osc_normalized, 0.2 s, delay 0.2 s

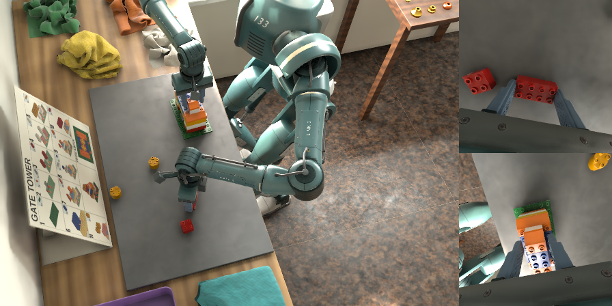R 326 70 135, 0 0 -100, 100 -3 0, 42. L 427 324 34, -1 0 -100, -52 -85 0, 63. Base. Camera 626 932 1373, -23 -45 -86, -92 38 5

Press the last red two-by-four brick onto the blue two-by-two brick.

[0.008, -0.002, 0.132, 0.000, 0.000, 0.000, -0.08, -0.004, -0.004, 0.012, 0.000, 0.000, 0.000, 0.04, 0.000, 0.000, 0.000]
